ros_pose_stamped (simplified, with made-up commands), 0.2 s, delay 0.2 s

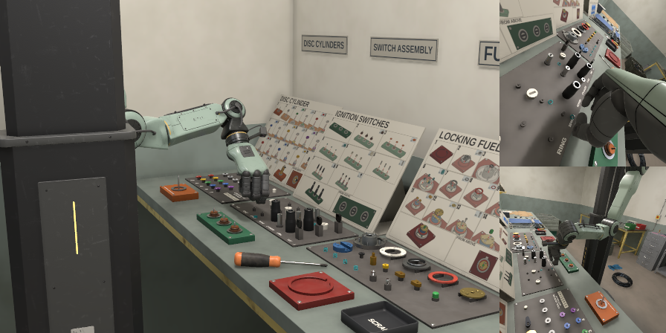R 140 -487 867, 0 1 -100, -100 -9 0, 6, tips 22 37 129, 24 73 130, 8 52 90, -14 48 80. Base. Camera -1456 63 1347, 92 -31 -22, -32 -95 -1
pose: {position: {x: 0.1396, y: -0.4873, z: 0.8669}, orientation: {x: -0.740, y: 0.673, z: 0.001, w: 0.002}}
gripper: {position: 0.0064}
thumb: {thumb_x: 0.0224, thumb_y: 0.0372, thumb_z: 0.1286}
index: {index_x: 0.0240, index_y: 0.0732, index_z: 0.1303}
middle: {middle_x: 0.0080, middle_y: 0.0521, middle_z: 0.0899}
ring: {ring_x: -0.0136, ring_y: 0.0481, ring_z: 0.0799}
base: {forward: 0.0000, left: 0.0000, turn_left: 0.000}

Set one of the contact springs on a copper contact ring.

pose: {position: {x: 0.1396, y: -0.4871, z: 0.8599}, orientation: {x: -0.740, y: 0.673, z: 0.001, w: 0.002}}
gripper: {position: 0.0031}
thumb: {thumb_x: 0.0223, thumb_y: 0.0404, thumb_z: 0.1272}
index: {index_x: 0.0240, index_y: 0.0703, index_z: 0.1292}
middle: {middle_x: 0.0080, middle_y: 0.0521, middle_z: 0.0889}
ring: {ring_x: -0.0136, ring_y: 0.0483, ring_z: 0.0784}
base: {forward: 0.0002, left: 0.0000, turn_left: -0.001}
